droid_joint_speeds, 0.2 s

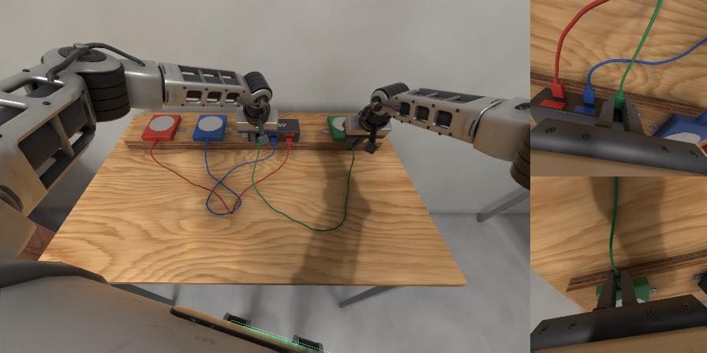R joints 84 12 -113 44 -83 50 -160, 650 -126 60, 33 9 -94, -25 97 0, 10. L joints 83 26 -104 71 -106 65 -114, 580 166 66, 27 7 -96, -25 97 1, 16. Torso joints 460. Base. Head 15 52. Camera 108 18 506, 60 16 -79, 26 -97 0

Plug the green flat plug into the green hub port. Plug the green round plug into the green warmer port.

[0.11, 0.22, -0.11, 0.50, -0.15, -0.08, 0.33, 1.00, 0.03, 0.10, -0.03, 0.27, -0.08, 0.03, 0.19, 1.00, 0.000, 0.002, 0.000, 0.00, 0.00, 0.00]
